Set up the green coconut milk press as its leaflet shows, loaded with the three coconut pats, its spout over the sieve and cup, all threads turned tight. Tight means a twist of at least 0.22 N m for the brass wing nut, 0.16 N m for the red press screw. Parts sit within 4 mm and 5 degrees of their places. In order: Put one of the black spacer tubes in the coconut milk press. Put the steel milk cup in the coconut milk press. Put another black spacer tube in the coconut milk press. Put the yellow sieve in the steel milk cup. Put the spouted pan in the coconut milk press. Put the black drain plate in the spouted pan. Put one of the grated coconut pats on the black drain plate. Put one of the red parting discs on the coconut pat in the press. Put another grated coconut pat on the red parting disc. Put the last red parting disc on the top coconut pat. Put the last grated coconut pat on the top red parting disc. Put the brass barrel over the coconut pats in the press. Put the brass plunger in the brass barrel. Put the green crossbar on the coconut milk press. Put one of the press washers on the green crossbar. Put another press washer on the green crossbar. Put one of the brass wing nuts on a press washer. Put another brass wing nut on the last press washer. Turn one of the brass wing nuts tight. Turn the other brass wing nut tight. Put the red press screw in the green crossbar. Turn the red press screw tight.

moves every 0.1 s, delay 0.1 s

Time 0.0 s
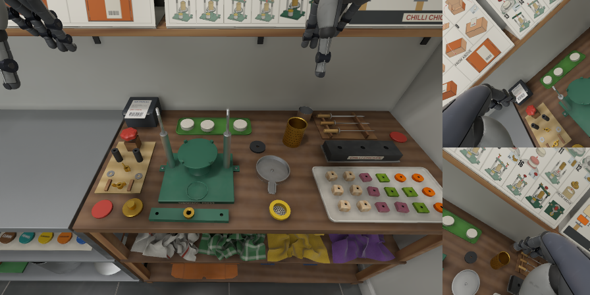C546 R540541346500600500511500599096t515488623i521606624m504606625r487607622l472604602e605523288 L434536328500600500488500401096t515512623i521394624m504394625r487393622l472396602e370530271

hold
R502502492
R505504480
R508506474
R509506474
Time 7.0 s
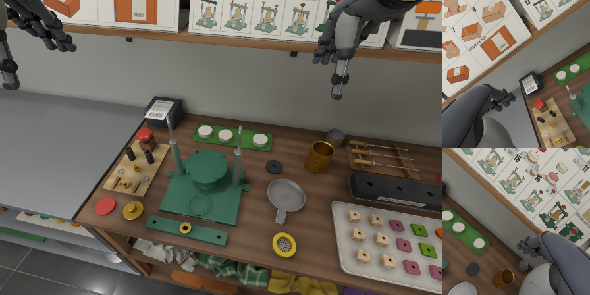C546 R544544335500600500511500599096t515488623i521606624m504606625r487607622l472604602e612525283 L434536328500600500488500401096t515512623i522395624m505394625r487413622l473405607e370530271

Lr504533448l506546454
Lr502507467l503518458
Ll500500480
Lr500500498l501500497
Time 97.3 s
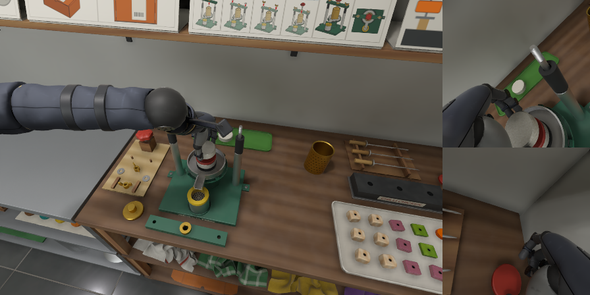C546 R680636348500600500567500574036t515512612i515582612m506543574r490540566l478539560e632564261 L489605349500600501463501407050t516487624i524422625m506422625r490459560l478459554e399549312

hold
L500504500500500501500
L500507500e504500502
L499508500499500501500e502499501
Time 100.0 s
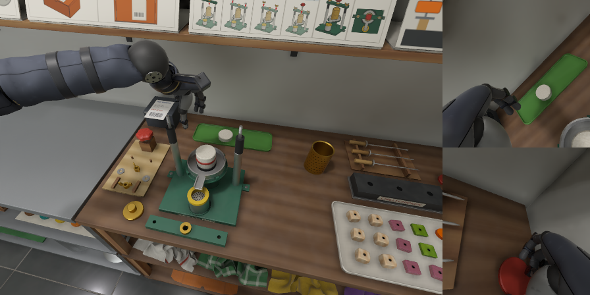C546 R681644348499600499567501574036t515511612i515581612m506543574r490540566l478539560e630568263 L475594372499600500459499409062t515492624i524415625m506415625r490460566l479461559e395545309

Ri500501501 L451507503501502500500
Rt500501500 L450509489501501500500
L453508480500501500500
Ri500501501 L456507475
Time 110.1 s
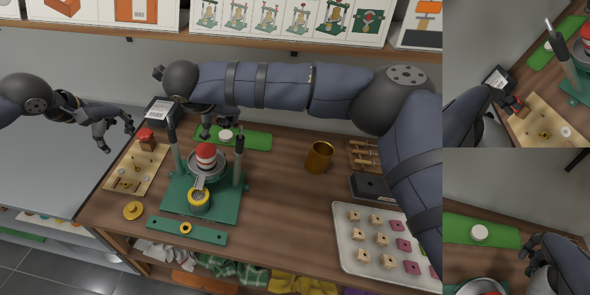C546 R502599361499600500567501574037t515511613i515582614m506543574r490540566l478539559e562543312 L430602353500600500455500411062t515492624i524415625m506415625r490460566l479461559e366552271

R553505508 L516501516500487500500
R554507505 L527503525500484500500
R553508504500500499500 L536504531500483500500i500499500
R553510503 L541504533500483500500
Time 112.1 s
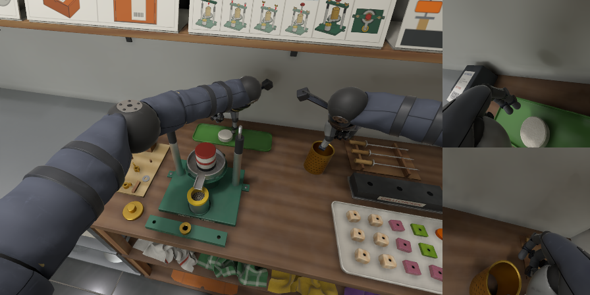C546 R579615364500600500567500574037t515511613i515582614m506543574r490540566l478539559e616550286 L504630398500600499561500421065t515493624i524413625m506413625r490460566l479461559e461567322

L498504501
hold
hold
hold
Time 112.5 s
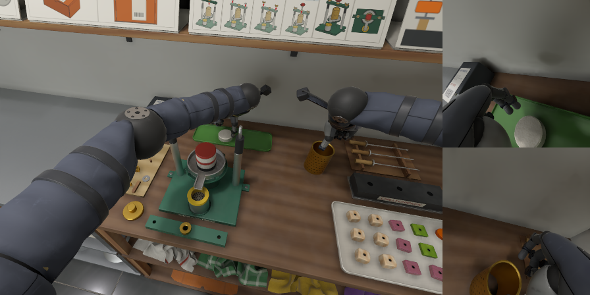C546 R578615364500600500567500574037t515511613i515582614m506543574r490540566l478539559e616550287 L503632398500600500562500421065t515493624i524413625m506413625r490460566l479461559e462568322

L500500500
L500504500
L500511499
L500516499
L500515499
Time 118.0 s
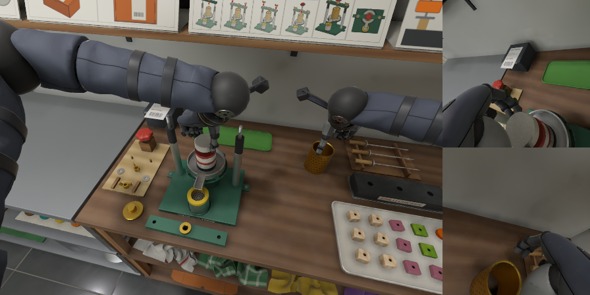C546 R578615364500600500567500574084t515497625i523596626m506597626r490540566l479539559e616550287 L488598349500600500562500421050t515487624i524422625m506422625r490459561l478460555e426532320

L500507499
L500509500501500501500
L500507500t500496500i500502500m500502500r500499499l500500499
L500504500500500500500t500499500i500501500m500501500
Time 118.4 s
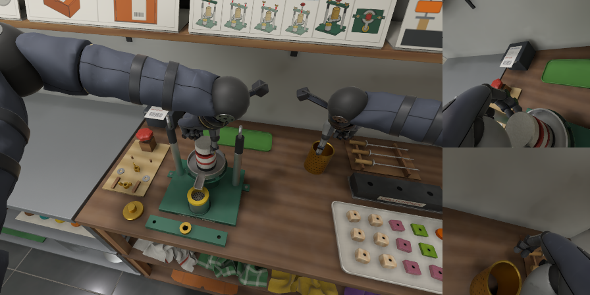C546 R579615364500600500567500574084t515497625i523596626m506597626r490540566l479539559e616550286 L489601349499600501562501421050t515487624i524422625m506422625r490459561l478460555e427534321

Lt500501500i500499500m500499500r500501500l500500501
L499499500t500502500i500498500m500498500r500501501l500500501
Lt500503500i500496500m500496500
Lt500504500i500495500m500495500
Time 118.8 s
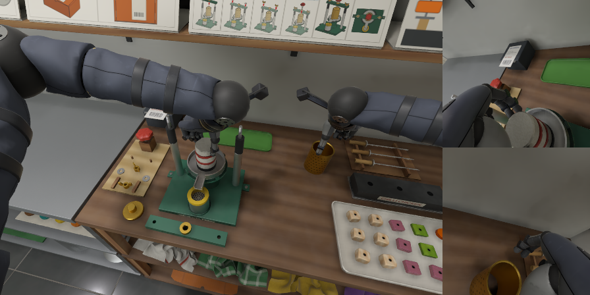C546 R579615364500600500567500574084t515497625i523596626m506597626r490540566l479539559e616550287 L488602349499600501562501421053t515489624i524420625m506420625r490460561l478460555e427534321

Li500495500m500495500r500500502l501500501
Lm500496500r500500503l501501502
Lr500499503l501501503
Lr500500502
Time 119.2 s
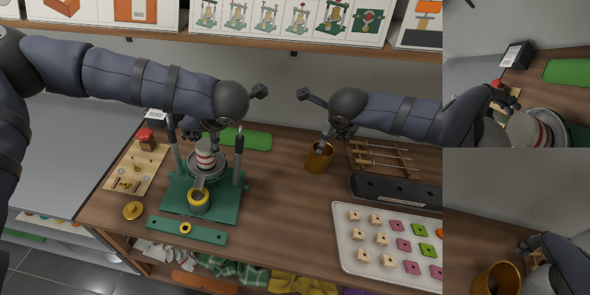C546 R578615364500600500567500574084t515497625i523596626m506597626r490540566l479539559e616550287 L488602349499600501562501421062t515492624i524415625m506415625r490460563l479461557e427534321

Lr500500502l500500502
hold
hold
Lr500500501
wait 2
R499510499 L500490500
R499520498t500503500i500497500m500496500 L500482497t500498500i500501500
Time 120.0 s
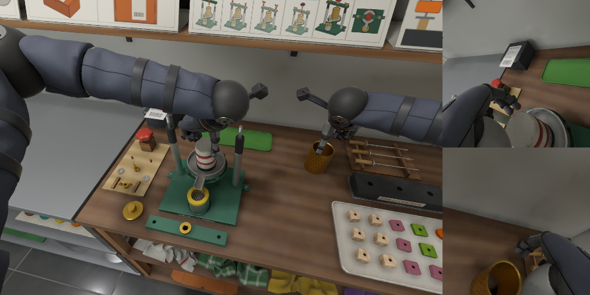C546 R578615364500600500567500574084t515497625i523596626m506597626r490540566l479539559e616550287 L488601348499600501562501421063t515492624i524415625m506414625r490460566l478461559e426533321

R500522498t500504500 L497481485500498500500m500501500e500478493
R500518499501500499500i500497500m500496500 L493486472500496500500t500497500i500503500m500503500e499473491
R500510499t500503500i500497500m500495500 L484497465500495500500t500494500r500500499e494474489
R500503499500500500500t500503500i500497500 L474509466499494500500t500497500i500503500m500503500r499500500e486486491
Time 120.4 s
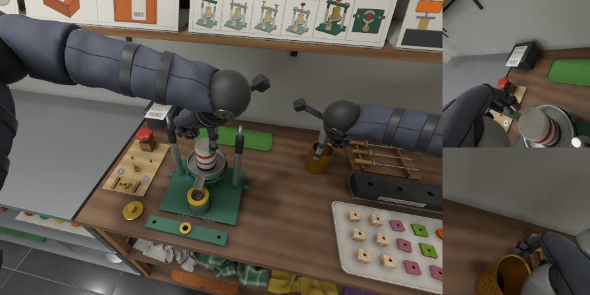C546 R578624363500600500567499574076t515501625i523593626m506592626r490540566l479539559e615554287 L486594340499600501564501424059t515490624i524417625m506416625r490460566l478461559e425524317

R499500500t500503500i500497500m501495500 L465517476499495500500t500496500i500503500m500502500r499500500e475501493
Rt500503500i500497500m501495500 L460523487499496500500t500490499i499506499m500505499r500500498l501500498e468511494
Rt500503500i500497500m500495500 L458526494499496500500t500499500i500501500m500501500r501500500l501500500e465514492
Rt500503500i500497500m500495500 L458527497500496500500t500493500i500504500m500504500r500500499l500500499e465515490
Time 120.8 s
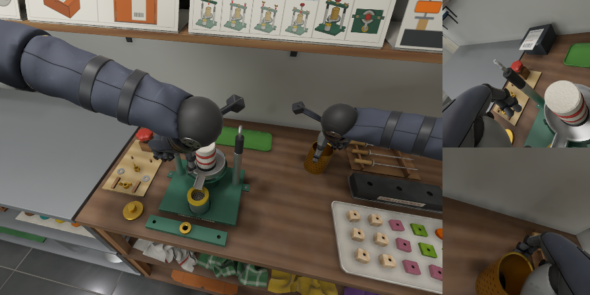C546 R578624363500600500567500574068t515504625i523589626m507586626r490540566l479539559e615554287 L471603331500600500570500428046t515482624i524422625m506420625r490460565l479461559e412527314

Rt500503500i500497500m500500499 L459527497500497500500t500502501i500501501r500500501l500500501
Rt500503500i500497500 L460528496500498500500t500497500i500502500m500502500
Rt500499500i500496500 L461530493500498500500t500490498i499506499m500505499r500500499l500500499
Ri500501500 L463531490500498500500t500499500i500501500m500500501r500500501l500500501
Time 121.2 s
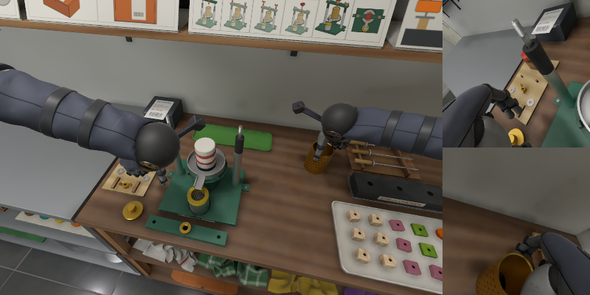C546 R578624363500600500567500574064t515507625i523586626m506586625r490540566l479539559e615554287 L453615330500600500573500431042t515481624i524424625m506423625r490460565l479461559e397535308

Rt500508500i500497500m500495500r500500499l500500499 L466530487t500495499i500503500m500503500r500500499l501500500e469529482
Rt501518499i500493500m500491500r500500497l500500497 L470529486t500503501m500502501r500500501l501500501e468537479
Rt501524497i499489499m500488498l501500497 L477524488500499501500t500499500i500501500m500502500e476530483
Rr500500497 L485517491t500493499i500504499m500504499r500500498l500500498e485519488
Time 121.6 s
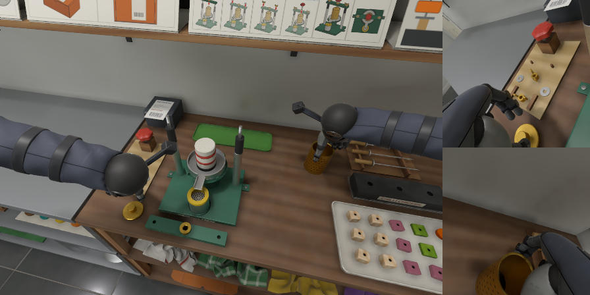C546 R578624363500600500567500574061t515509625i524585626m506584625r490540564l479539558e615554288 L439628324500600500574500433035t515477624i523427625m506426625r490460565l479461559e384548300

Rt501523497i499487499m500487498r500500497l501501498 L494508495t500502500i500501500m500501500r500500501l500500501
Rl501501498 L499502498r500500501l500500501
Rt501524497r500500497l500500498 Ll500500501
Ri499489499l500500498
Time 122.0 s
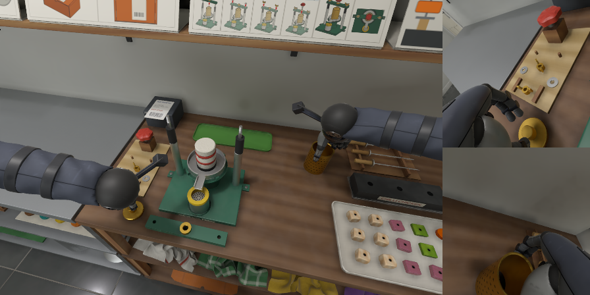C546 R578624363500600500567500574060t516509625i524584626m507584625r490540561l479540555e615554288 L436631322500600500574500433035t515477624i524428625m506427625r490460566l479461560e383550298

R500498500r500501497l500500498
R497489500500499500500
R491478500500497500500l500501498
R479468500501496500500
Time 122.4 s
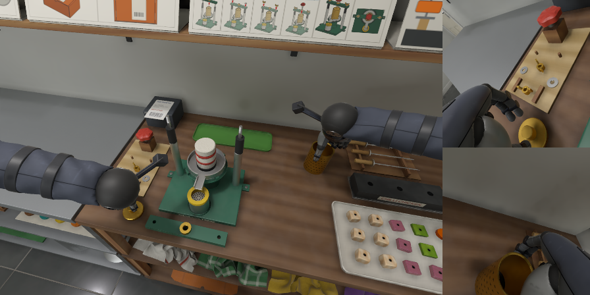C546 R577621363500600500566500575060t515509625i524584625m507584625r490541558l479540553e615552287 L436631322500600500574500433036t515479624i524428625m506427625r490460566l479461560e383550298

R467464499500495500500r499501499
R460464501500494500500
R458467502500495500500
R458468503500496500500r500501499l500501499
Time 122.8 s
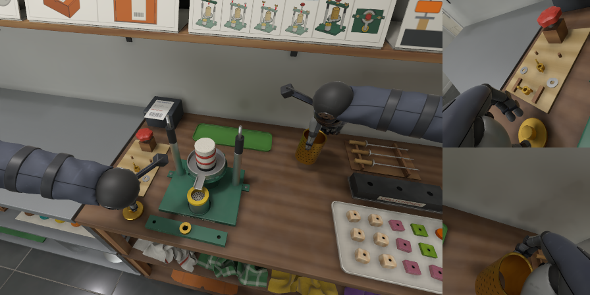C546 R563607364500600500560499580060t515509625i524584625m507584625r490542557l478541551e609546293 L437631323500600500574500433036t515479624i524428625m506427625r490460566l479461560e383550298

R458469503500496500500
R457469503500495500500
R457470503500495500500
R456471502500496500500
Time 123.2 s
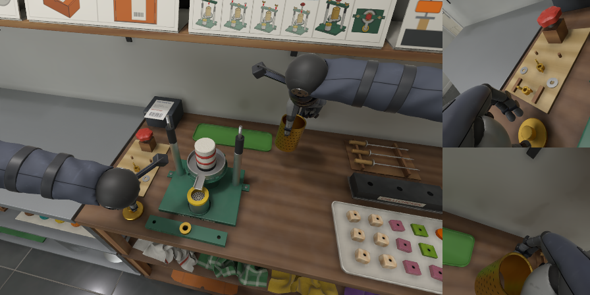C546 R544594365500600500555499584060t515509625i524584625m507584625r490542556l478542551e597539300 L436631323500600500574500433036t515479624i524428625m506427625r490460566l479461560e383550298

R456473501500496500500
R455474499500496500500
R454475496500496501500
R453477492501496501500
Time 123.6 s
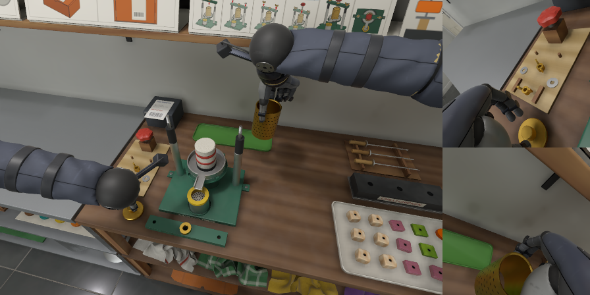C546 R525583365501600500549500587060t515509625i524584625m507584625r490542556l478542551e582534305 L436631322500600500574500433036t515479624i524428625m506427625r490460566l479461560e383550298

R454481489501496500500
R454485484500496500500
R455490479500496500500
R457496475500496500500
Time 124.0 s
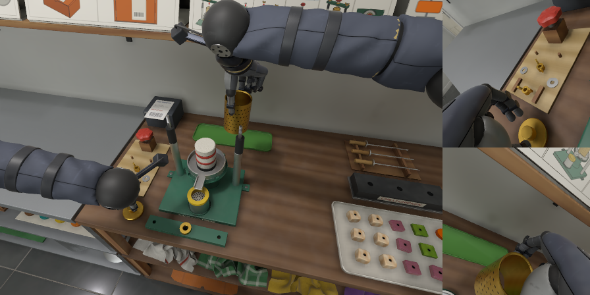C546 R505576360500600500544499590060t515509625i524584625m507584625r490542556l478542551e568530308 L437631322500600500574500433036t515479624i524428625m506427625r490460566l479461560e383550298

R462501474500496500500
R472505478500496500500
R482507484500496501500
R492505491
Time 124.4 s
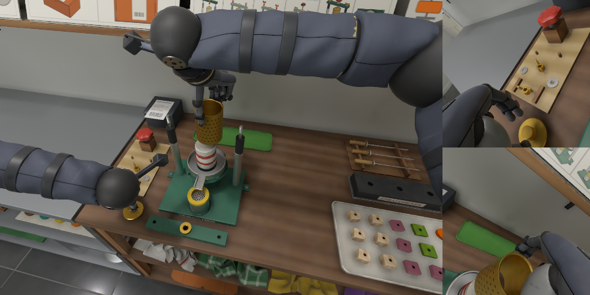C546 R490578350501600501539499592060t515509625i524584625m507584625r490542556l478542551e559529309 L437631323500600500574500433036t515479624i524428625m506427625r490460566l479461560e383550298

hold
hold
R500498500
hold
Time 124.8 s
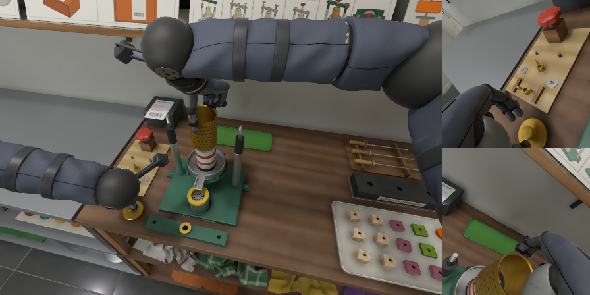C546 R489579348500600501538500593060t515509625i524584625m507584625r490542556l478542551e559530309 L437631323500600500574500433036t515479624i524428625m506427625r490460566l479461560e383550298

R500501500500500499500
R500503500
R500504500499500498500
R500504500
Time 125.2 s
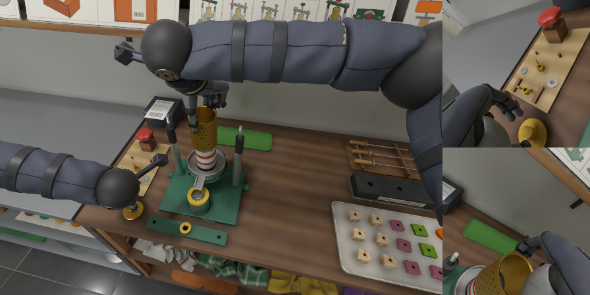C546 R489580349501600500537499593060t515509625i524584625m507584625r490542556l478542551e558530309 L437631323500600500574500433036t515479624i524428625m506427625r490460566l479461560e383550298

R500504499
R500504499
R500504499
R500504500
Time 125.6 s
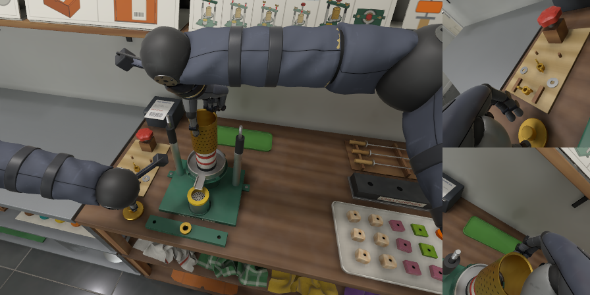C546 R489582349502600500538500593060t515509625i524584625m507584625r490542556l478542551e558531309 L437631323500600500574500433036t515479624i524428625m506427625r490460566l479461560e383550298

R500504500
R500504499
R501504499
R501504499
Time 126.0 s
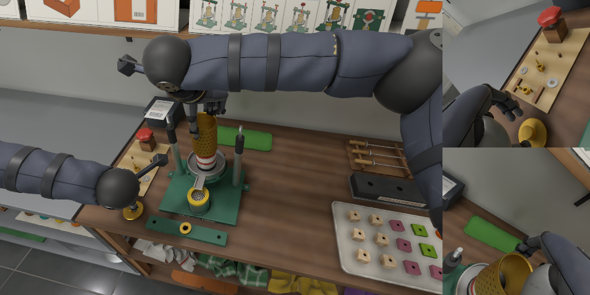C546 R488585349502600500537500593060t515509625i524584625m507584625r490542556l478542551e558533310 L437631323500600500574500433036t515479624i524428625m506427625r490460566l479461560e383550298

R500504500
R500504500
R500504500
R500504499
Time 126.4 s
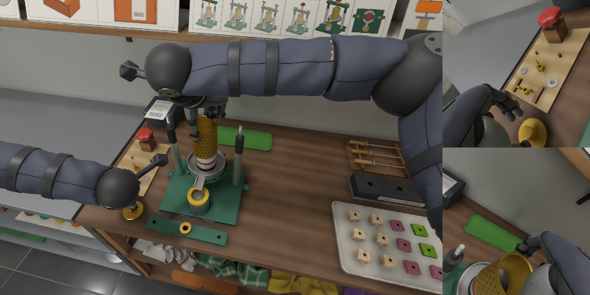C546 R489587349502600500538500593060t515509625i524584625m507584625r490542556l478542551e558534310 L437631323500600500574500433036t515479624i524428625m506427625r490460566l479461560e383550298

R500504499
R500504499
R500504499
R500503499
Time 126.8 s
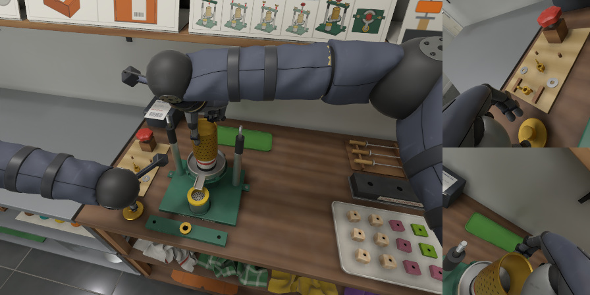C546 R489590349502600500538500593060t515509625i524584625m507584625r490542556l478542551e558535310 L437631323500600500574500433036t515479624i524428625m506427625r490460566l479461560e383550298

R500503500
R500504500i499488499m499487497r500501500
R501504499
R501504499
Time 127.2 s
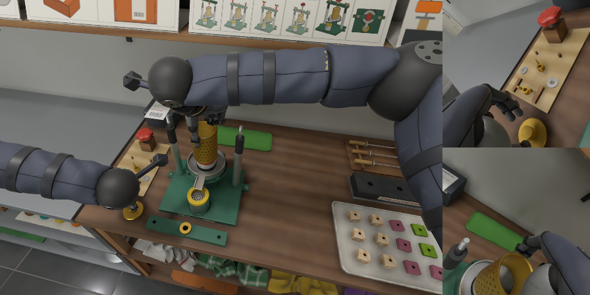C546 R488592349502600500538500593060t515509625i524584625m506584625r490543556l478542551e558536310 L437631323500600500574500433036t515479624i524428625m506427625r490460566l479461560e383550298

R500504500
R500504500
R500504500
R500504499
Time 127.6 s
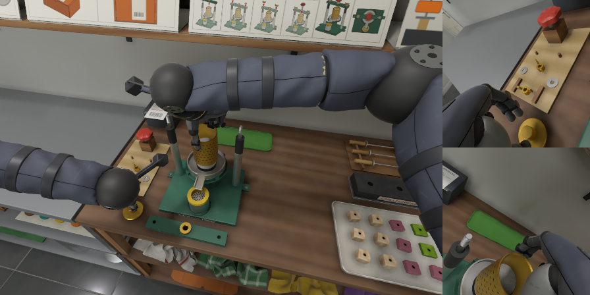C546 R489594349502600500537500593060t515509625i523584625m506583625r490543556l478542550e557537311 L437631323500600500574500433036t515479624i524428625m506427625r490460566l479461560e383550298

R500503499
R500503499
R500504500
R500504500
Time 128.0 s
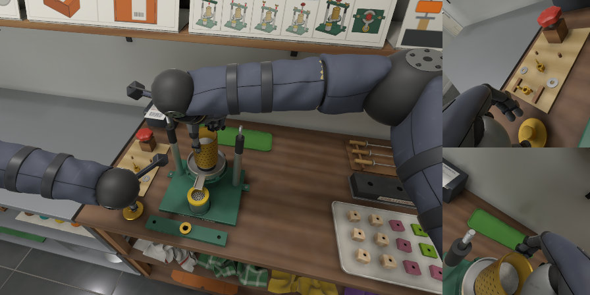C546 R489597349502600500537500593060t515509625i523584625m506583625r490543556l478542550e557538311 L437631323500600500574500433036t515479624i524428625m506427625r490460566l479461560e383550298

R501504500e500510502
R501504499
R501504499
R500503500
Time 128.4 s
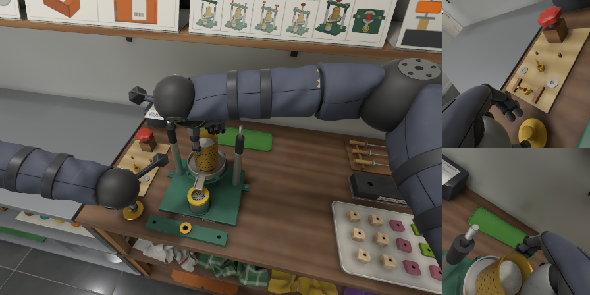C546 R489599349502600500537500593060t515509625i523584625m506583625r490543556l478542550e558542311 L437631322500600500574500433036t515479624i524428625m506427625r490460566l479461560e383550298

R500504500e501508501
R500503499e501509501
Re500506501
hold
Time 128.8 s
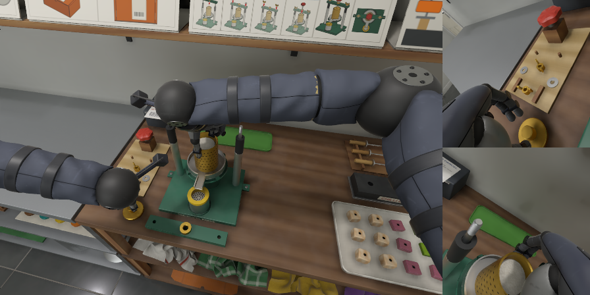C546 R489601348502600500538500593060t515509625i523584625m506583625r490543556l478542550e558544312 L437631322500600500574500433036t515479624i524428625m506427625r490460566l479461560e383550298

hold
R500499500
R500499500
R500500500
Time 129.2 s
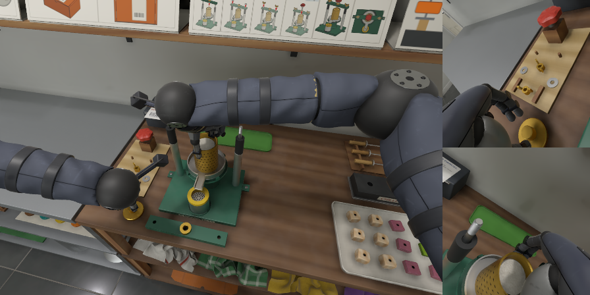C546 R489601349502600500538500593060t515509625i523584625m506583625r490543556l478542550e558545312 L437631322500600500574500433036t515479624i524428625m506427625r490460566l479461560e383550298

R500501499t500512500i500494500m500494499
Rt501500500i500499500m500499500
Rt500499500i500502500m500501500
Rt500498500i500503500m500503500
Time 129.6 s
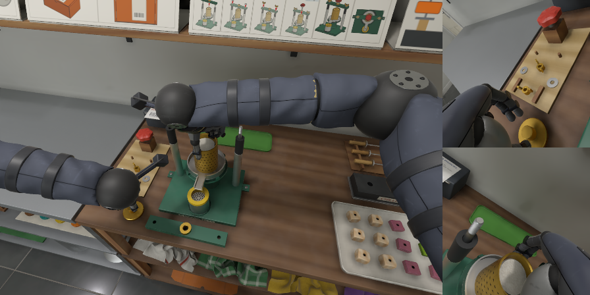C546 R489602349502600500538500593064t516506625i524586626m506585625r490543556l478542550e558545312 L437631323500600500574500433036t515479624i524428625m506427625r490460566l479461560e383550299

Rt500497500i500504500m500504500
Rt500493500i500507500m500509500r500499502l500499501
Ri500507500r500500504l501498505
Rr500499504l500499504
Rr500497504l501498504
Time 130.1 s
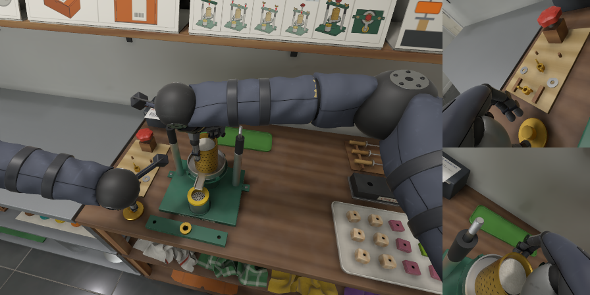C546 R489602349502600500537500593078t516500625i524593626m506593625r490543559l478540553e558545312 L437631323500600500574500433036t515479624i524428625m506427625r490460566l479461560e383550299

Rr500498504l500499504
Rr500499504l501499504
hold
Rr500500502
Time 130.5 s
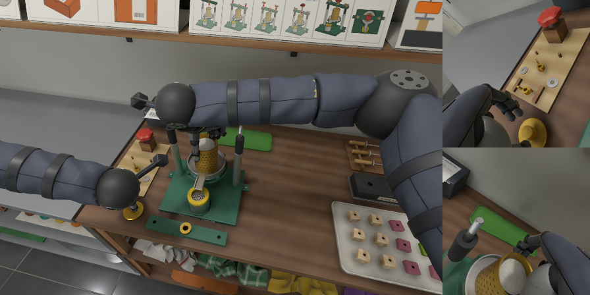C546 R489602349502600500537500593080t515499625i524594626m506594625r490540564l479539558e558545312 L437631323500600500574500433036t515479624i524428625m506427625r490460566l479461560e383550299

Rr500500502l500500501
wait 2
R500490500 L500508499
R501479499 L500515497t500496500i500503500m500504500e500514501
R506471495501497500500 L500517497i500504500m500505500
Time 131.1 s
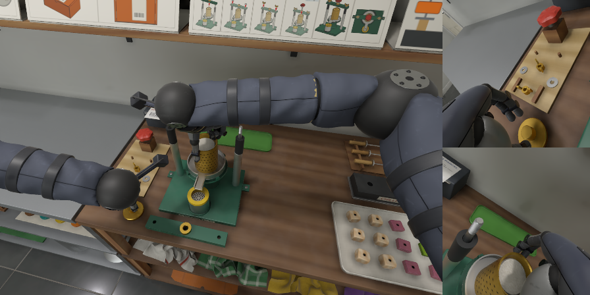C546 R488599349502600500538500593080t515499625i524594626m506594625r490540566l479539560e558543312 L436633322500600500574500433036t515479624i524428625m506427625r490460566l479461560e383553299

R511467490500493500500 L500514498t500496500i500504500m500505500e499512500
R519464484500490500500 L501508499t500496500i500504500m500505500e500509500
R526463479500489501500 Li500504500m500505500
R531466475500489501500 Lt500497500i500504500m500505500
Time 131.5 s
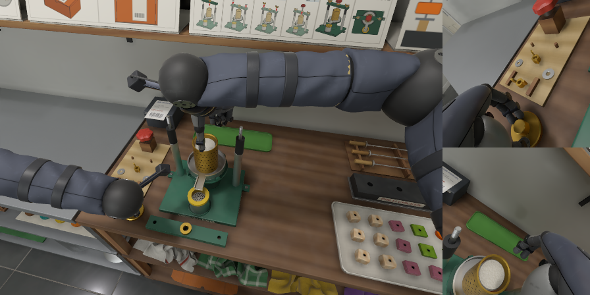C546 R495584343502600501527499596080t516499625i524594626m506594625r490540566l479539560e570535309 L437638322500600500574500433025t515473624i524434625m506434625r490460566l479461560e384557299

R535471474499488500500 Lt500497500i500504500m500505500
R539483473499487500500 Lt500497500i500499500m500503500
R542496474499487500500 Lt500497500i500499500m500500499
R543512477499487500500 Lt500499500
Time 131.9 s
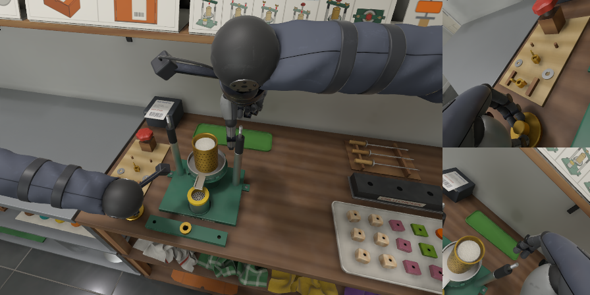C546 R510574332501600501509499600080t516499625i524594626m506594625r490540566l479539560e592532301 L437638322500600500574500433018t515471624i524436625m506439626r490460566l479461560e383556299

R542524481499487500500 Lt500497499i500503500m500504499r500500499
R538532486500488500500 Lt500494498i500505499m500506499r500500497l501500497
R535537489500490500500 Lm500505499
R532539492499492500500 Lt500493498m500504498r500500497
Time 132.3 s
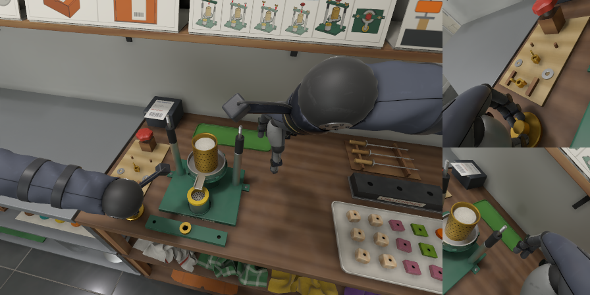C546 R528585325501600501490499599080t516499625i524594626m506594625r490540566l479539560e613543289 L436638322500600500574500433016t515469624i524437625m506440625r490460564l479461558e383556299

R529538495499492500500 L500500500t501491498i499504499m500504498r500500497l501500497
R522531497500493500500 Lt501489497m500505498r500500497
R514522498500495500500 Lr500500497
R506511499500497500500 Li499505499r500500497l500500498
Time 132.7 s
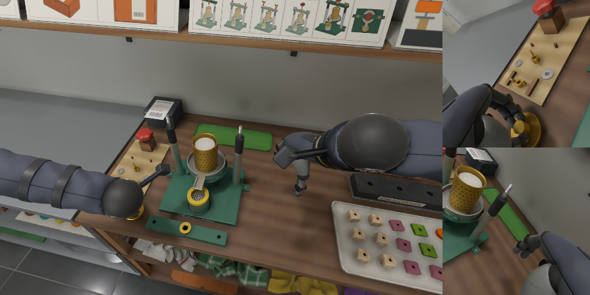C546 R539600322500600500479500598080t516499625i524594626m506594625r490540566l479539560e623552277 L436638322500600500574500433015t516469624i524438625m506440625r490460561l479461555e383556299

Lm499506498l500500498
hold
Lr500499498l500499499
L500498500
